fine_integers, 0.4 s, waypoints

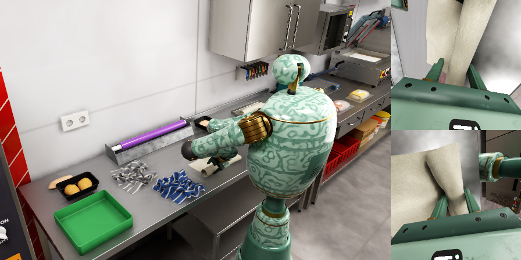R 382 -36 32, -56 0 -83, -83 -1 56, 40. L 379 85 31, 55 0 -84, -84 0 -55, 55. Base. Camera -668 1193 1105, 64 -59 -48, -67 -74 3
38207,-3558,3189,18904,-18712,-5871,3969,37865,8547,3129,-18916,18892,-5636,5546,0,0,0

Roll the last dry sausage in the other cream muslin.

38177,-3502,3159,18935,-18676,-5893,3683,37907,8554,3187,-18919,18895,-5633,4963,0,-2,-1
